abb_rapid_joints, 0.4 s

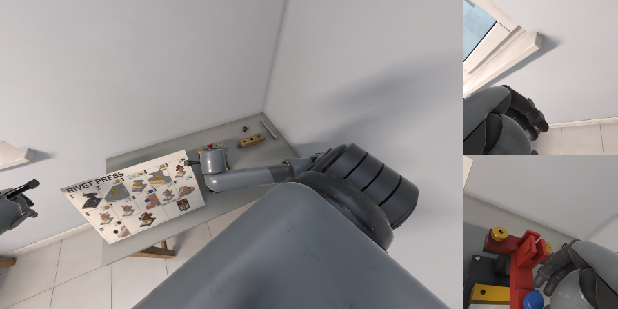R joints 5 47 -49 128 -4 -100 102, 428 -221 946, 1 0 -100, 70 -71 1, 31, tips 17 23 123, 26 71 124, 6 71 124, -13 40 64. L joints 61 73 -87 94 42 -54 75, 647 400 999, -7 18 -98, -94 -34 1, 35, tips 16 -21 124, 26 -72 125, 6 -73 125, -13 -40 67. Torso joints 790. Base. Head -39 55. Camera 106 -45 1533, 45 -36 -82, -62 -78 0
T_ROB_R: MoveAbsJ [4.6,47.2,-48.6,127.6,-3.8,-99.6,101.7], vmax, fine, tool0;
T_ROB_R: g_MoveTo 31.2;
T_ROB_R: Set_thumb [16.9,23.0,123.1];
T_ROB_R: Set_index [25.7,70.9,124.1];
T_ROB_R: Set_middle [5.6,70.6,123.8];
T_ROB_R: Set_ring [-13.2,40.2,64.2];
T_ROB_L: MoveAbsJ [61.2,73.4,-86.5,93.5,42.3,-53.7,75.2], vmax, fine, tool0;
T_ROB_L: g_MoveTo 34.5;
T_ROB_L: Set_thumb [16.5,-21.5,123.6];
T_ROB_L: Set_index [25.8,-72.4,124.6];
T_ROB_L: Set_middle [5.6,-72.6,124.7];
T_ROB_L: Set_ring [-13.1,-40.3,66.9];
Set_torso [789.6];
Set_base [0.0,0.0,0.0];
Set_head [-38.6,55.2];

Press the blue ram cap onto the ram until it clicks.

T_ROB_R: MoveAbsJ [4.9,47.1,-47.6,128.8,-2.7,-101.0,100.9], vmax, fine, tool0;
T_ROB_R: g_MoveTo 20.9;
T_ROB_R: Set_thumb [17.4,35.0,120.9];
T_ROB_R: Set_index [25.2,65.1,123.0];
T_ROB_R: Set_middle [5.6,65.2,122.7];
T_ROB_R: Set_ring [-13.1,40.2,65.4];
T_ROB_L: g_MoveTo 34.4;
T_ROB_L: Set_thumb [16.6,-21.6,123.7];
T_ROB_L: Set_index [26.2,-72.3,124.6];
T_ROB_L: Set_middle [5.6,-72.9,125.0];
T_ROB_L: Set_ring [-13.1,-40.3,67.0];
